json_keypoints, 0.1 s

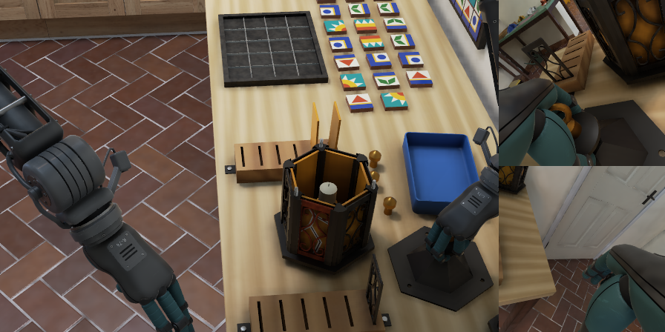R 265 -260 1005, 1 0 -100, 98 17 1, 96, tips 15 -12 123, 21 106 124, 4 106 125, -13 107 122. L 402 242 857, 1 -2 -100, 11 99 -2, 23, tips 14 -27 122, 24 -68 124, 6 -61 123, -10 -43 56. Base. Camera 733 -499 1752, -55 47 -69, 65 76 0
{"right": {"points": [263.8, -260.0, 1125.2, 207.7, -269.6, 1004.7, 322.0, -249.6, 1005.7], "thumb": [14.9, -12.0, 123.1], "index": [21.1, 105.7, 124.2], "middle": [3.9, 106.3, 125.3], "ring": [-12.5, 106.7, 121.6]}, "left": {"points": [400.8, 244.4, 976.7, 404.0, 263.7, 856.4, 399.5, 221.2, 857.0], "thumb": [14.4, -26.8, 122.3], "index": [24.1, -68.0, 123.6], "middle": [6.0, -61.1, 123.1], "ring": [-9.9, -42.7, 55.8]}, "base": [0.0, 0.0, 0.000]}

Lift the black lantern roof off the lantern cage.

{"right": {"points": [264.0, -260.1, 1125.3, 207.9, -269.7, 1004.8, 322.1, -249.7, 1005.9]}, "left": {"points": [401.4, 242.9, 977.4, 403.7, 256.4, 857.4, 400.8, 228.6, 857.4], "thumb": [17.4, -53.8, 112.3], "index": [21.1, -48.0, 117.6], "middle": [6.0, -54.1, 121.2]}, "base": [0.0, -0.1, 0.000]}
